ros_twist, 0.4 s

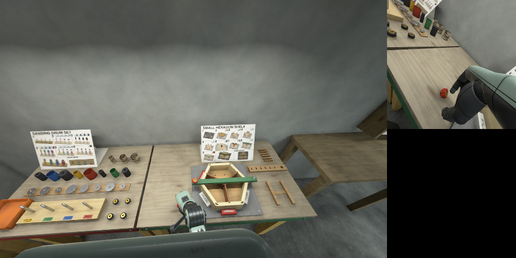R -9 342 60, 0 0 -100, -35 94 0, 26, tips 20 25 149, 20 88 150, 8 52 90, -13 48 80. Base. Head 86 42. Camera 36 83 902, 5 74 -67, 100 -7 0

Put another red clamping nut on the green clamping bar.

twist: {linear: {x: -0.002, y: 0.000, z: -0.030}, angular: {x: 0.00, y: 0.00, z: 0.00}}
gripper: {position: 0.026}
thumb: {thumb_x: 0.000, thumb_y: 0.000, thumb_z: 0.000}
index: {index_x: 0.000, index_y: 0.000, index_z: 0.000}
middle: {middle_x: 0.000, middle_y: 0.000, middle_z: 0.000}
ring: {ring_x: 0.000, ring_y: 0.000, ring_z: 0.000}
cmd_vel: {linear: {x: 0.000, y: 0.000}, angular: {z: 0.000}}
head: {pan: 0.00, tilt: 0.00}
